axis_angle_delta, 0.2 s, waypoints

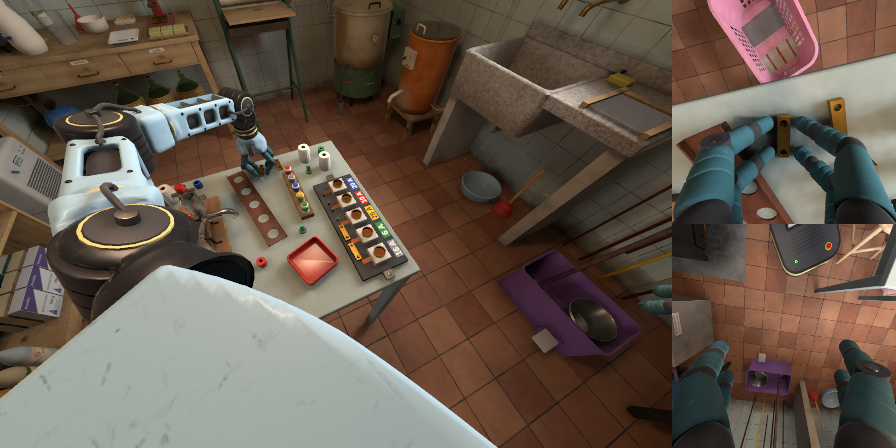R 387 -321 255, 0 0 -100, 38 93 0, 112, tips 19 -66 131, 19 66 131, -19 66 131, -19 -66 131. L 431 575 15, 0 0 -100, 72 -69 0, 21, tips 19 19 131, 19 -19 131, -19 -18 131, -19 18 131. Base. Head 35 57. Camera 109 40 549, 44 31 -84, 57 -82 0

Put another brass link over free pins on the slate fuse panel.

right position: 0.1 0.1 0.0
left position: -0.1 0.0 -0.2; rotation: 0.69 0.68 -0.26 0.2; gripper: 1.6; thumb: 0.0 -0.4 0.0; index: 0.0 0.4 0.0; middle: 0.0 0.4 0.0; ring: 0.0 -0.4 0.0
